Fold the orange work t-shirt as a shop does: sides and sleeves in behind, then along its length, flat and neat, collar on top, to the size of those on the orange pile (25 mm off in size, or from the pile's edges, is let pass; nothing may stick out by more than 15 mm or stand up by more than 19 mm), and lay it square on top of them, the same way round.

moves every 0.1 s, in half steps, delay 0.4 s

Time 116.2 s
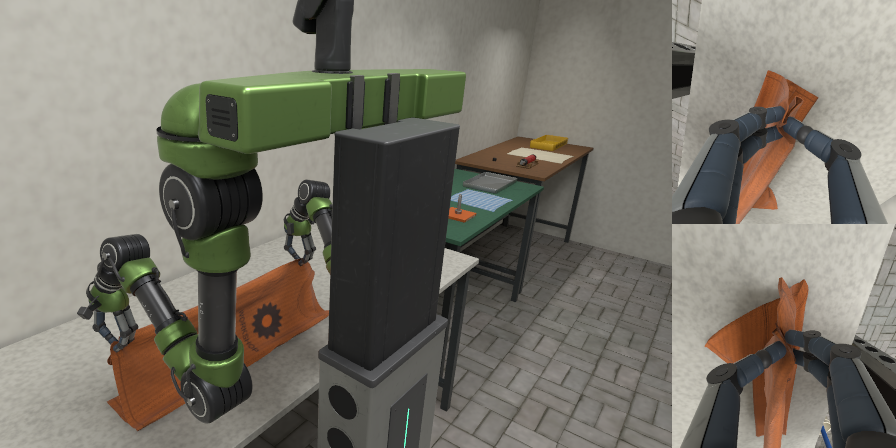C521 R472665599509599492586488450000t500494640i512509644m488509644e514651526 L377665482509599492406511531000t500507641i512493643m488494643e446652432

hold
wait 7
R495502503498502499500 L493502505500502497500
R487506509498504496500 L487506509498504496500
R478510516498504496500 L478510516498504496500
R474512517498504496500 L476512516498504496500t500477486
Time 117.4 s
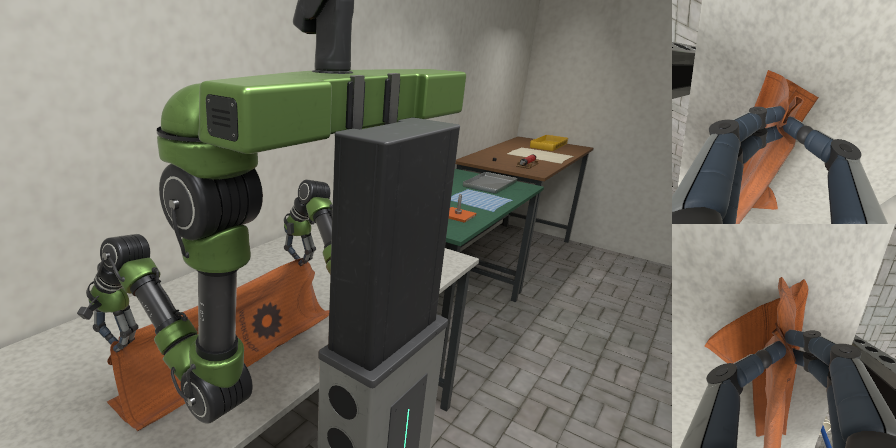C521 R472665599509599492586488450000t500494640i512509644m488509644e514651526 L377665482509599492406511531000t500507641i512493643m488494643e445652432

R474516517498504496500 L474516517498504496500
R476518519498504496500t500521488 L474518517498504496500
R477522517498504496500 L477524517
R477526517i500479490 L477528517497502497500
R477532517498502499500 L477532517497502497500
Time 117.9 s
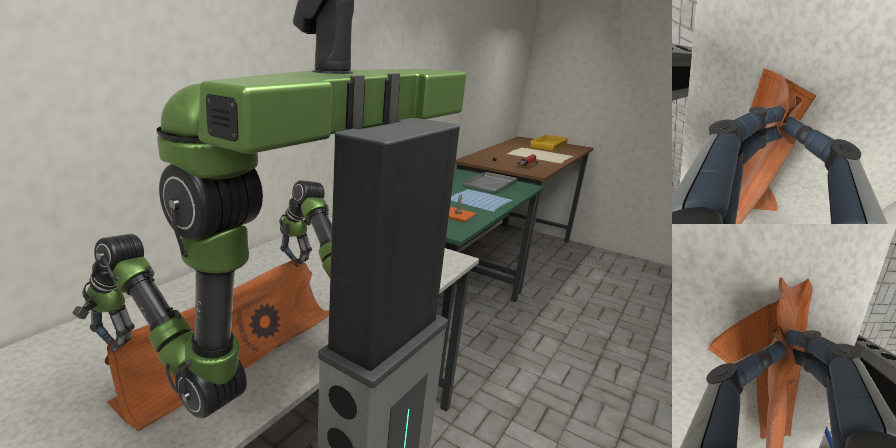C521 R468667601511599491584485448000t500494640i512509644m488509644e512650529 L374667485512599491407514533000t500507641i512493643m488494643e442651435

R477536517497502497500m500480490 L476534519
R476536519t500521487 L476534519500502497500
R475534520498502496500 L475536520500502497500
R470532522500502497500 L472532520498504496500
R469530524500504497500i500478489 L469530524
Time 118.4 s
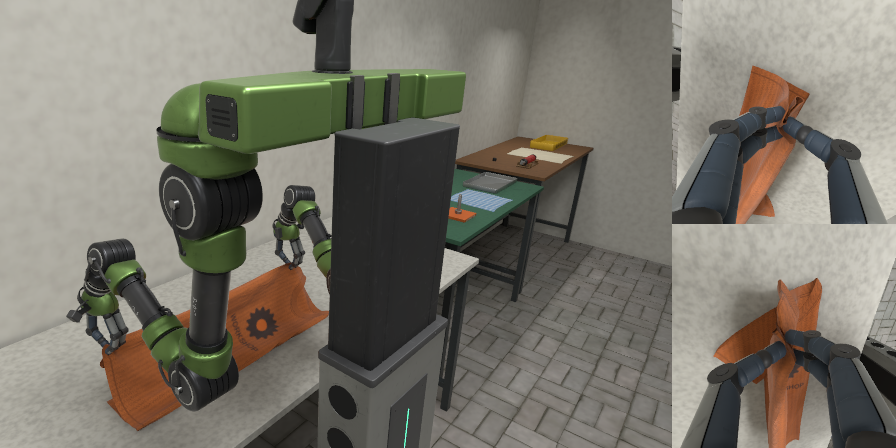C521 R463673605514598489583482447000t500495640i512510645m488509644e510649533 L368673489514598489408517535000t500507641i512493643m488494643e438651438

R468530525500504497500 L468530525498504496500
R468530525498504496500 L468530525500504497500
R468530525498504496500 L469532524500504497500
R469532524498504496500 L469532524500504497500
R470534522500504497500 L470534522497504497500
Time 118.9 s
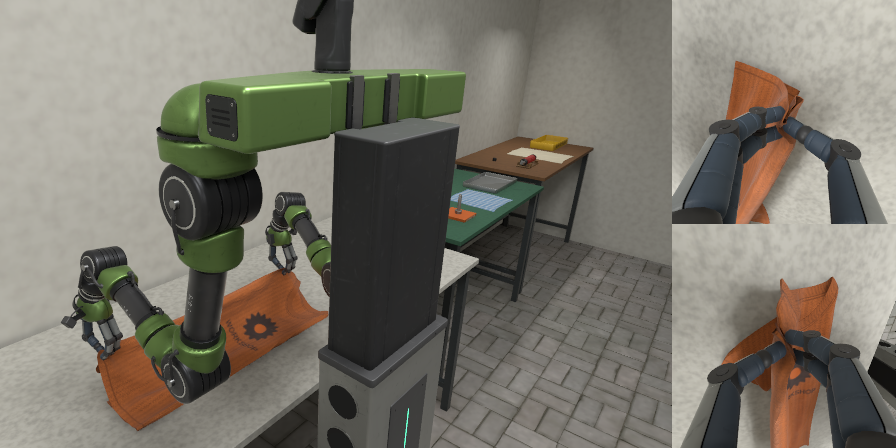C521 R457680610516598487581479445000t500495640i512509645m488509644e506648537 L362680493516598487409520536000t500507641i512493643m488494643e434650442

R472536520500504497500 L472534520497502497500
R475536520498504496500 L473536519497502497500
R475536520 L473536519498500496500
R475534520498504496500 L473536519498502496500
R473532519498502496500 L473532519498502496500
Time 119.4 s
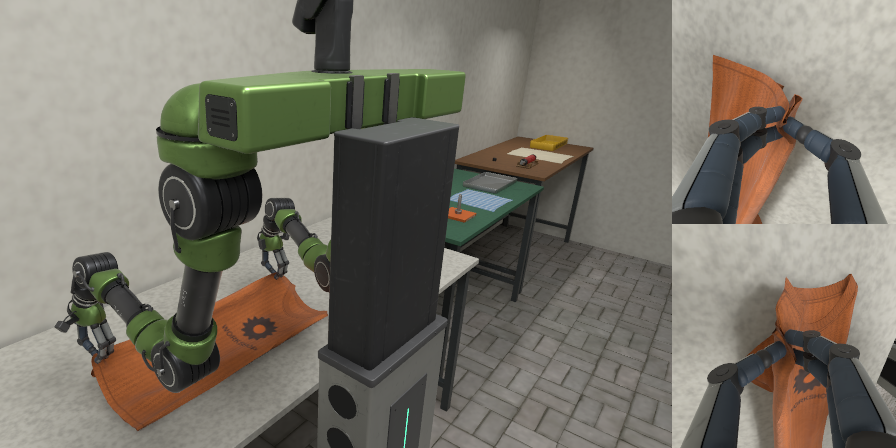C521 R450688616519597485579476443000t500495640i512509645m488509644e500645543 L355688499519597485411524539000t500507641i512493643m488494643e426647448

R473528519498502496500 L475530520498502496500
R473526519498502496500 L475528520498502496500
R475524520498502496500 L475524520498502496500
R475522520498502496500 L473522519498502496500
R476520519497502495500 L476520519498504496500
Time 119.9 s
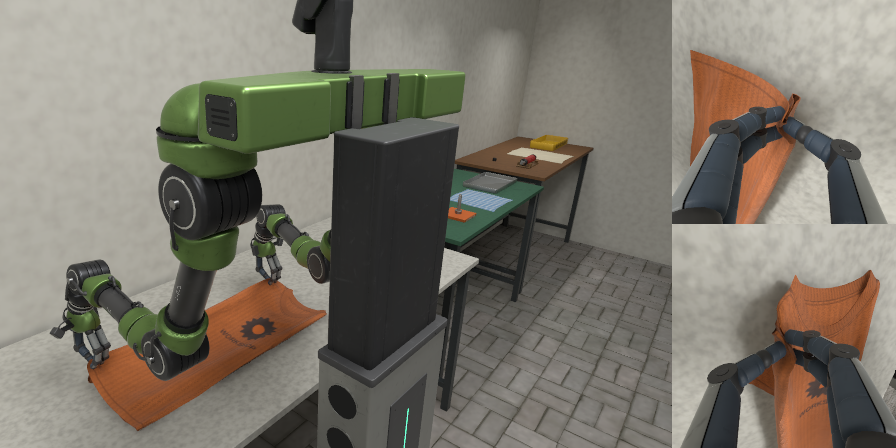C521 R445695620522596483577472442000t500495640i512509645m488509644e496642548 L350695503522596483412527539000t500507641i512493643m488494643e421645451

R477520517 L476518519498504496500
R477516517497502497500 L478518516497504495500
R481514516497500497500 L480514514
R487508509 L487508509
hold
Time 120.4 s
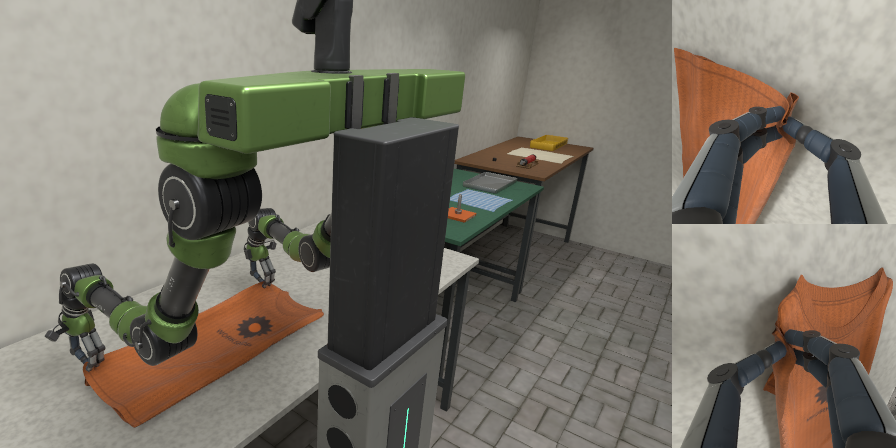C521 R439701625525595480575468442000t500495640i512509645m488509644e490637555 L344701508525595481414531540000t500507641i512493643m488494643e414640457

hold
hold
hold
hold
hold
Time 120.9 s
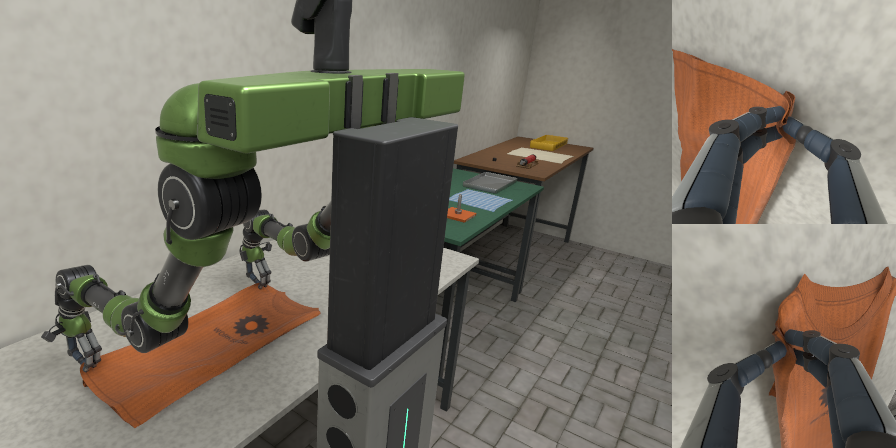C521 R436703627527594478574466442000t500495640i512509645m488509644e485632560 L341703510527594479415534541000t500507641i512493643m488494643e409636461

R504488498502500501500 L505490494
R505476497 L508480491500500503500
R508466494503500503500 L510470488500498503500
R509460492503500503500 L512464489502498504500
R509458492503498503500 L511458491
R509456492503498503500 L511456491502498504500
